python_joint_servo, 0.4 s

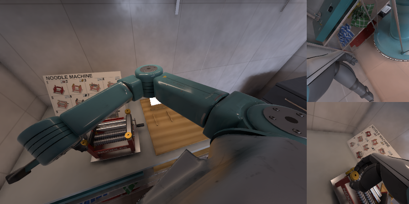R joints 91 6 -90 110 48 -104 106, 435 36 972, 0 0 -100, 99 -12 0, 35, tips 14 23 124, 24 72 125, 7 72 125. L joints -55 20 0 110 0 -35 1, 25 337 610, -38 27 -89, -88 21 43, 96, tips 15 12 123, 21 -106 124, 4 -106 125. Torso joints 298. Base. Head -41 45. Camera 133 -54 1357, 54 -47 -70, -66 -75 0
right.servo_j([1.584, 0.109, -1.569, 1.924, 0.836, -1.808, 1.846])
right.gripper.move(0.035)
right.move_thumb(0.014, 0.023, 0.124)
right.move_index(0.024, 0.072, 0.125)
right.move_middle(0.007, 0.072, 0.125)
left.servo_j([-0.961, 0.356, -0.005, 1.924, -0.006, -0.616, 0.017])
left.gripper.move(0.096)
left.move_thumb(0.015, 0.012, 0.123)
left.move_index(0.021, -0.106, 0.124)
left.move_middle(0.004, -0.106, 0.125)
torso.move(0.298)
base.move(0.000, 0.000, 0.000)
head.move(-0.720, 0.778)

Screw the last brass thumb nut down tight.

right.servo_j([1.601, 0.259, -1.582, 2.016, 0.824, -1.498, 1.463])
right.move_thumb(0.015, 0.022, 0.124)
right.move_middle(0.007, 0.073, 0.126)
left.servo_j([-0.959, 0.357, -0.006, 1.921, -0.005, -0.614, 0.017])
head.move(-0.718, 0.777)
